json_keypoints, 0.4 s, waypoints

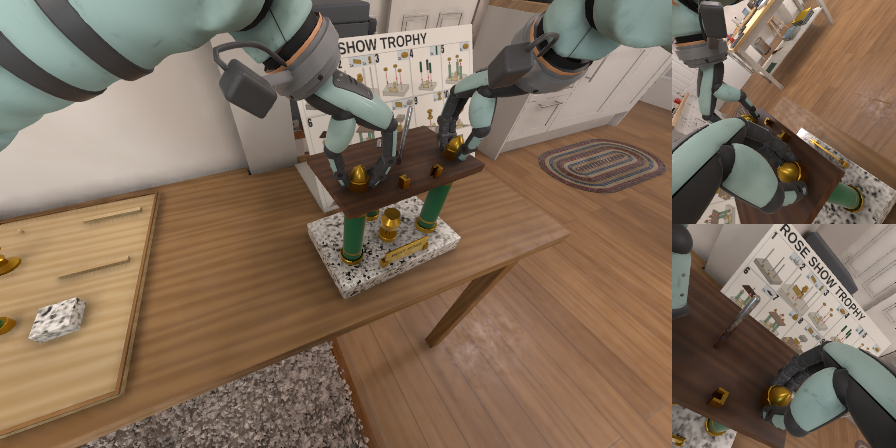R 620 -162 191, -1 -1 -100, 98 21 -1, 17, tips 12 24 104, 20 54 105, 5 54 105. L 554 -27 192, 0 1 -100, -25 97 1, 18, tips 13 -24 104, 20 -54 105, 6 -54 104. Base. Head 0 21. Camera 319 -1 369, 67 0 -74, 0 -100 0
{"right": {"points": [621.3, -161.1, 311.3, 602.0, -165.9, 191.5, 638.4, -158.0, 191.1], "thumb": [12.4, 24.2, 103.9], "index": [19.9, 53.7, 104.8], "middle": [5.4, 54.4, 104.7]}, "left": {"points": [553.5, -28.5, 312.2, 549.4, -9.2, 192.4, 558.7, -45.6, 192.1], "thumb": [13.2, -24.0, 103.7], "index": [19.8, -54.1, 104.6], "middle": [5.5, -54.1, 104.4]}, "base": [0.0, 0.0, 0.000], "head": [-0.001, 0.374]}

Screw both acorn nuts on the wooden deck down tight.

{"right": {"points": [622.0, -160.9, 312.1, 610.8, -159.3, 192.1, 632.3, -164.4, 192.1], "thumb": [13.2, 35.5, 101.0], "index": [19.3, 49.2, 103.0], "middle": [5.2, 49.0, 102.9]}, "left": {"points": [554.7, -27.8, 312.5, 556.1, -16.4, 192.6, 553.1, -38.4, 192.5], "thumb": [14.1, -40.9, 98.0], "index": [18.6, -45.1, 102.0], "middle": [4.6, -45.5, 101.6]}, "base": [0.0, -0.4, -0.001]}
